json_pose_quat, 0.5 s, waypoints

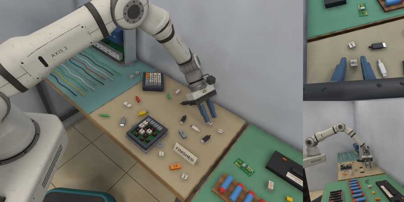R 324 -616 858, -53 -46 -71, -66 75 0, 30. Base. Camera -259 -408 1479, 72 3 -69, 9 -100 4
{"arm": {"position": [0.324, -0.616, 0.858], "rotation": [0.356, 0.326, -0.866, 0.132], "gripper": 0.030}, "base": [0.000, 0.000, 0.000]}

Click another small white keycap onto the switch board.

{"arm": {"position": [0.323, -0.616, 0.862], "rotation": [0.302, 0.333, -0.886, 0.110]}, "base": [0.000, 0.000, 0.001]}
